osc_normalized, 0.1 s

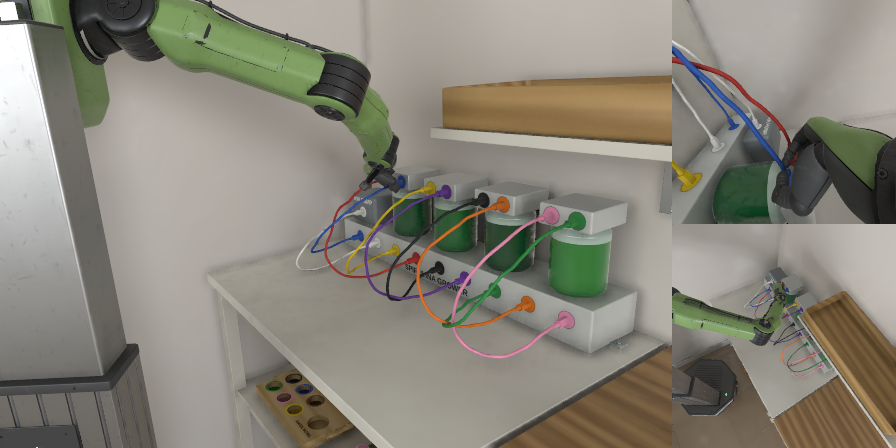R 463 -604 227, 50 -50 -71, 83 51 22, 2, tips 18 32 107, 19 53 108, 6 44 74, -10 40 66. Base. Camera -807 -495 508, 96 3 -28, 1 -100 -6

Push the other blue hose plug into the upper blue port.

[0.005, -0.026, 0.005, 0.012, -0.023, 0.000, 1.00, 0.000, 0.021, -0.010, 0.000, 0.000, 0.000, 0.000, 0.000, 0.000, 0.000, 0.000, 0.000, 0.000, 0.000, 0.000]
